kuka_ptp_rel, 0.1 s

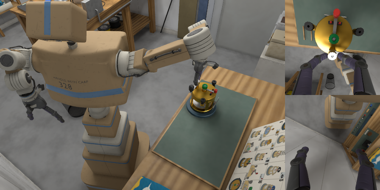R joints 134 13 -95 121 -70 38 114, 265 -101 285, 0 0 -100, 0 100 0, 126, tips 0 -74 146, 0 74 147. L joints -28 128 -137 123 66 23 -121, -107 561 205, 0 0 -100, 96 -29 0, 25, tips 0 22 145, 0 -20 146. Torso joints 485. Base. Camera 726 461 999, -66 -16 -74, -15 98 -8

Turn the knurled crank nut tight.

L: PTP_REL {A1 0.36, A2 0.97, A3 -1.23, A4 -0.55, A5 0.50, A6 1.57, A7 0.98}
L: GRIP(24.6)
L: SET_index({index_x 0.0, index_y -1.4, index_z 0.3})
